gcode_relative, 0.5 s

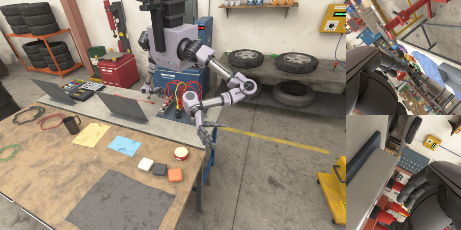R -110 -264 103, 0 98 -22, -100 0 0, 31, tips 15 24 124, 23 70 126, 5 69 125, -11 40 66, -27 38 59. L 318 585 446, -25 95 -18, -93 -19 30, 96, tips 15 12 123, 26 -105 124, 5 -106 125, -16 -106 122, -40 -102 103. Base. Camera 829 880 1019, -52 -59 -61, -71 70 -8

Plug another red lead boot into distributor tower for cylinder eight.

T1 G91 G1 X56.1 Y-39.0 Z2.7 A-6.6 B9.8 C-13.7 S30.6
